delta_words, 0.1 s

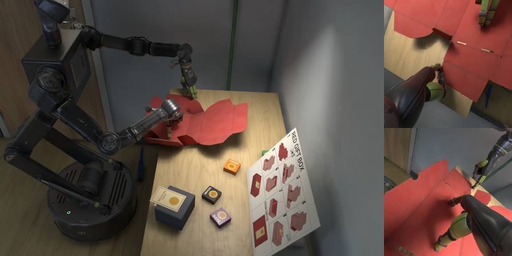R -81 1088 1205, -1 100 -4, 9 4 99, 96, tips 15 -13 123, 24 106 124, 9 106 125, -10 40 66, -21 39 60. L -36 1060 1490, -38 87 31, -68 -49 54, 41, tips 26 -84 90, 18 -141 100, 5 -139 114, -9 -38 59, -21 -38 54. Base. Camera 1888, 1 67 74, 100 -2 0

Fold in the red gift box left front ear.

R left 1 down 3 near 2 tipnear 1t500500500i500500500m498498501r500499499l500500500 L left 9 down 2 away 6 tipleft 1 close 4t500500500i499500499m501507506r500500500l501500500 B500500500
